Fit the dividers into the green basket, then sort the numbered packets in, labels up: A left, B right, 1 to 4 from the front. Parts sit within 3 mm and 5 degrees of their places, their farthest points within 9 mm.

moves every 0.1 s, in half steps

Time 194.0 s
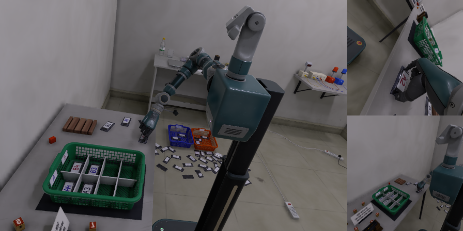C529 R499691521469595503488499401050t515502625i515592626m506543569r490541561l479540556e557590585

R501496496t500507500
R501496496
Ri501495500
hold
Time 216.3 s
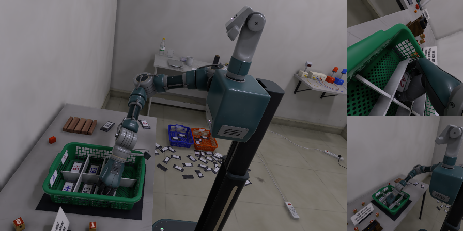C529 R472689415469595503505505400046t515506625i515589625m506544569r490541561l479540556e490616514

R502502498500502500500
hold
R502502498500502500500
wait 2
R503502493
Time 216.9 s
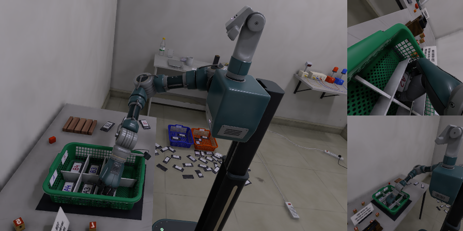C529 R472689414469595504504505400045t515506625i515589625m506544569r490541561l479540556e491616514

R503502491
hold
hold
hold
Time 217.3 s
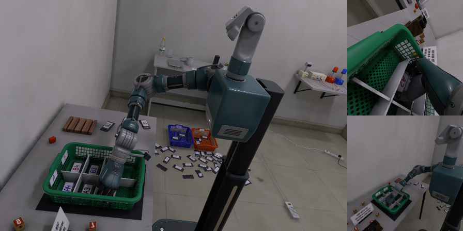C529 R472689414469595504504505400045t515506625i515589625m506544569r490541561l479540556e491617514

R502480498t501504500
R502454498t501503500i501497500e488468502
R500424498t500501500m500500501r500500501
R500408502502502500500t500496500i500503500m500500506r500500505l500499504
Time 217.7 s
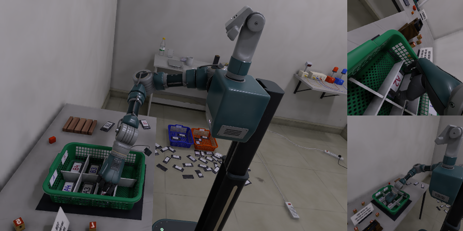C529 R472681414469595504504505400041t515509625i515585625m506544569r490541561l479540556e489611515

R497402517
R497432521500502500500r500500502
Rr500500501
R502498502
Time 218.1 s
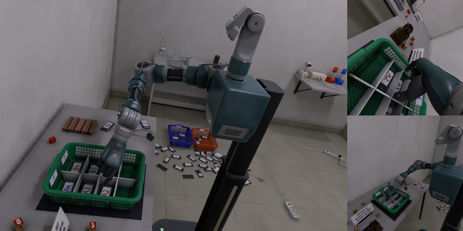C529 R471667417469595504502505400046t515505625i515588626m506544575r490541565l478539559e487603519

hold
hold
R500494512
R497488529500502500500
